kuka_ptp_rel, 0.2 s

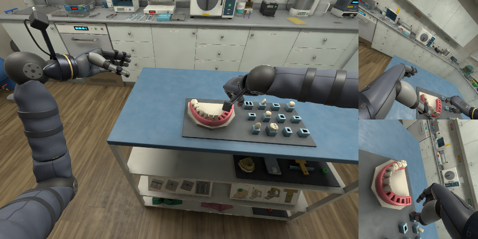R joints 103 39 -109 101 52 -56 34, 637 -161 123, 29 -36 -89, 81 59 3, 14, tips 15 26 125, 15 68 125, 7 43 74, -10 40 66, -21 39 60. L joints 36 22 11 116 58 -86 66, 567 210 290, 26 -90 -35, -96 -29 5, 96, tips 15 12 123, 21 -106 124, 4 -106 125, -13 -107 122, -28 -104 102. Torso joints 692. Camera 130 8 524, 69 7 -72, 10 -100 0

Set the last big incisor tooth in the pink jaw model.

R: PTP_REL {A1 0.25, A2 3.67, A3 -0.93, A4 -3.09, A5 6.30, A6 8.76, A7 -15.09}
R: GRIP(14.5)
